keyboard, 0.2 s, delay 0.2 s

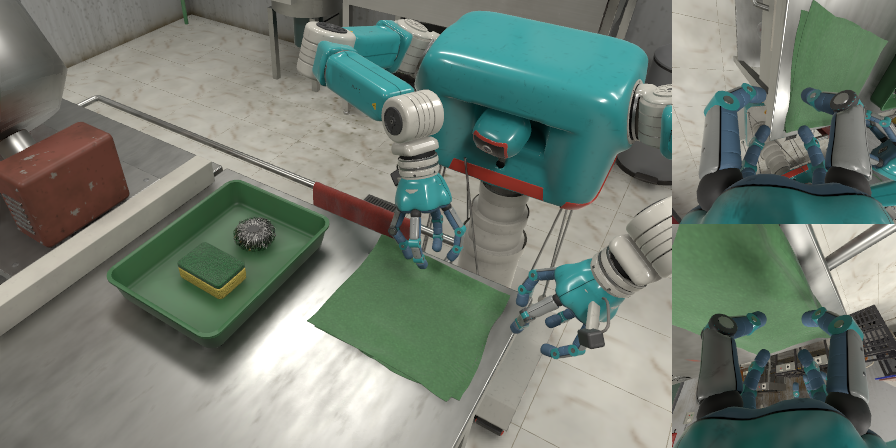R 146 608 635, 16 90 -40, 87 -32 -37, 54, tips 0 -34 123, 34 0 123, 0 34 123, -33 0 123. L 266 590 479, -42 89 17, -86 -33 -40, 53, tips 0 33 123, 34 0 123, 0 -33 123, -34 0 123. Camera 672, 0 65 76, 100 0 0

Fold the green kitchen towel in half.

R> a5 w7 i3 e6 l4 L> x1
